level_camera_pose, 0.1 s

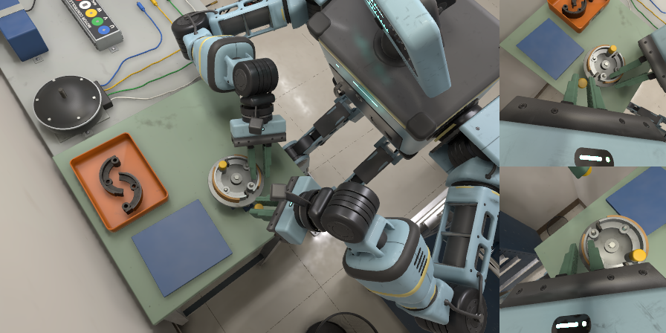R 99 742 328, 13 73 -67, -98 2 -18, 20. L 89 679 225, -56 78 27, 44 0 90, 17. Base. Camera 830, 9 90 42, 99 -10 0
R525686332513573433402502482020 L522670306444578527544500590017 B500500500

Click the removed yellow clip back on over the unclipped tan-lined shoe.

R524686332513573433402502483024 L522670306444578527544500590000
